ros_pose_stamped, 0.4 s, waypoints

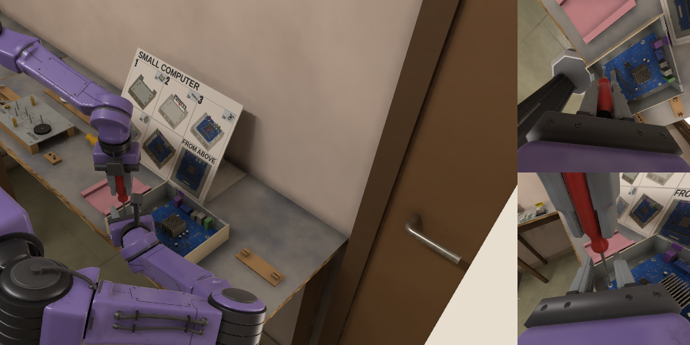R 414 45 89, 39 86 -31, 91 -42 0, 36. L 417 46 161, 0 0 -100, 71 -70 0, 24. Base. Camera -56 -701 974, 60 45 -66, 65 -75 8
right_pose: {position: {x: 0.4141, y: 0.0454, z: 0.0885}, orientation: {x: -0.683, y: -0.437, z: -0.492, w: 0.318}}
right_gripper: {position: 0.0365}
left_pose: {position: {x: 0.4166, y: 0.0458, z: 0.1614}, orientation: {x: -0.923, y: -0.385, z: 0.002, w: 0.002}}
left_gripper: {position: 0.0238}
base: {forward: 0.0000, left: 0.0000, turn_left: 0.000}

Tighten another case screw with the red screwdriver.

right_pose: {position: {x: 0.4143, y: 0.0456, z: 0.0894}, orientation: {x: -0.683, y: -0.436, z: -0.493, w: 0.317}}
left_pose: {position: {x: 0.4153, y: 0.0452, z: 0.1611}, orientation: {x: -0.924, y: -0.383, z: 0.001, w: 0.000}}
left_gripper: {position: 0.0117}
base: {forward: 0.0002, left: 0.0000, turn_left: 0.000}
